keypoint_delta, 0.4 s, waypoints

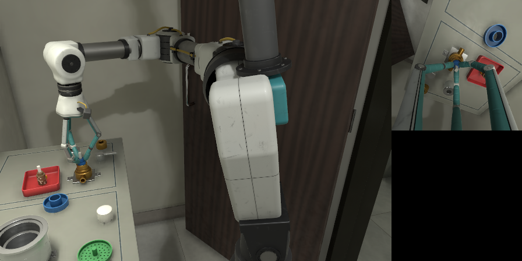R -345 481 803, -5 100 1, -96 -4 -27, 11, tips 0 -14 198, 11 6 199, -8 4 199. Base. Camera 548, 0 44 90, 100 0 0

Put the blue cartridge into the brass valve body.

R500514500491499497512500503t500514496i483491493m518491492 B500500500
